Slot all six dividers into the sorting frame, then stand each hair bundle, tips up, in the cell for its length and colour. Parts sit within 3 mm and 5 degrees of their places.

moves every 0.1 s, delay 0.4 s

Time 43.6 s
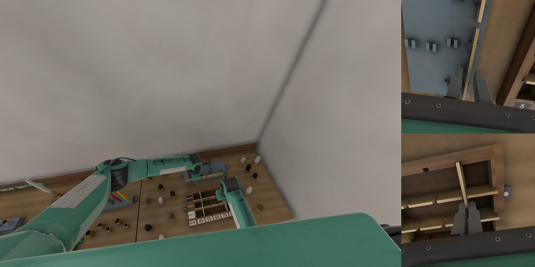C547 R531713312499600500598501520003e557656222 L489714344499600499519500402019e417616304 E494547

hold
R500499499500500500516 L500499499500500500481
hold
hold
hold
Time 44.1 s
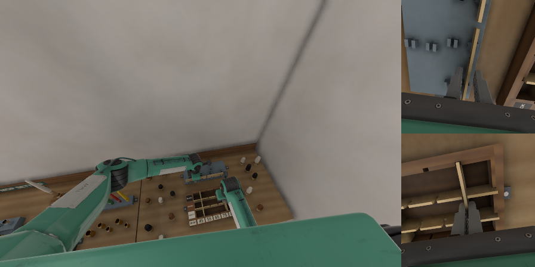C547 R531713312499600500598501520003e557656222 L489714344499600499519499402019e417616304 E494547

R500496499 L500495499
R500486499500498500500 L500486499
R499477503500492499500 L502476495500494500500
R498472514501478499500 L507468487501479500500
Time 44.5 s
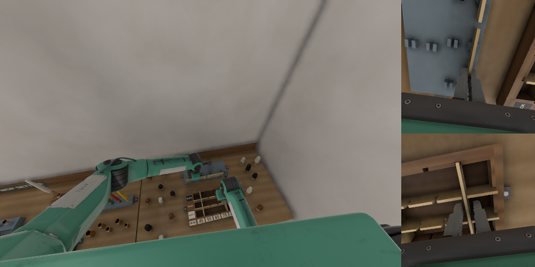C547 R531713312499600500598501520019e557656222 L489714344499600499519499402003e417616304 E494547

R498474524500467500500 L513469479501467499500
R498484530499463500500 L516481473501463499500e496508493
R498494532500463500500 L518493469501462499500e502514490
R498498533500463500500 L519498468501461499500
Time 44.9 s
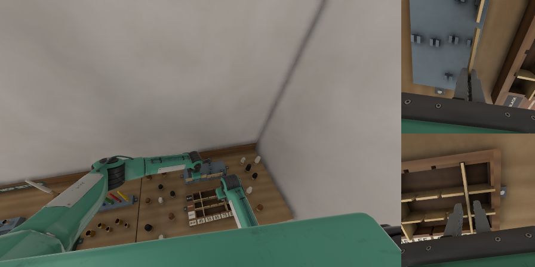C547 R531706313499600500596501529019e558656223 L490707342499600499526500404003e415614305 E494547

R497499531500463501500 L518499469501462499500
R497499531500462501500 L517500469501462499500
R497500532500463500500 L517501468501461499500
R497501535500463500500 L519502466501461499500e514524479
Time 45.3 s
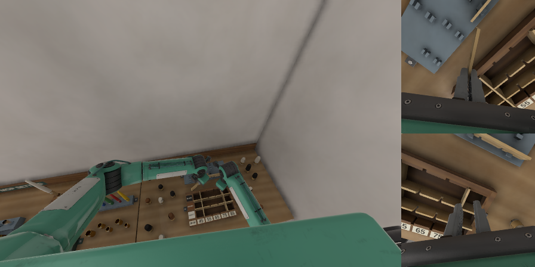C547 R530701325500600500571500571019e569657241 L496700332500600501569501427003e412617302 E494547

R497503534500466500500 L519503467501465500500
R498505528500474500500 L515506474501474500500
R498506518501483501500 L510507482500483499500
R499503508 L504503490500492499500
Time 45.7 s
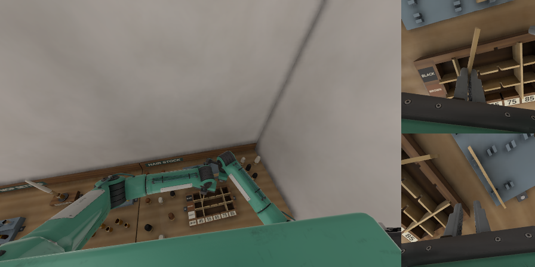C547 R529701339500600500521500598019e578653260 L504700319500600503597501477003e416628293 E494547

L500500496
R499498499500500500500
hold
hold
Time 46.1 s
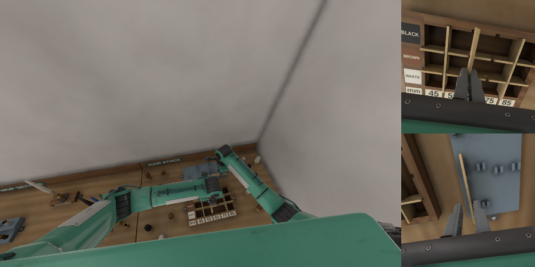C547 R528704351499600500479500598019e580648274 L511703307499600503598500519003e421636285 E494547

hold
hold
R499499498
hold
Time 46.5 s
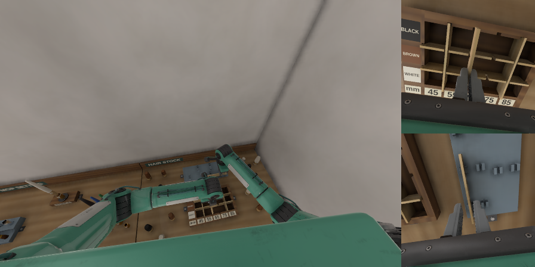C547 R528704352499600500479500598019e580648275 L511703307499600504598500519003e421637284 E494547

hold
R496507499 L500502499502500501500
R492514499 L499505499504500501500
R493516499e490503499 L499509498503500501500
R498515499e492502498 L499511498502500500500
